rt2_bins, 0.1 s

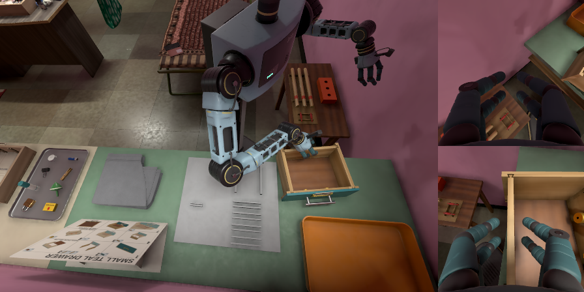R 371 17 115, 45 45 -77, 71 -71 0, 36, tips 18 -26 131, 19 26 132, -19 26 131, -19 -26 131. L 410 400 260, 64 -6 -76, -9 -100 0, 17, tips 19 17 131, 19 -17 131, -19 -17 131, -19 17 131. Base. Camera 368 -546 947, -35 32 -88, 75 66 -6

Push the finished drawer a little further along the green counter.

0 128 128 127 128 128 128 174 128 128 128 128 128 128 128 128 128 128 128 128 128 128 128 128 128 128 216 128 128 128 128 128 128 128 128 128 128 128 128 128 128 128
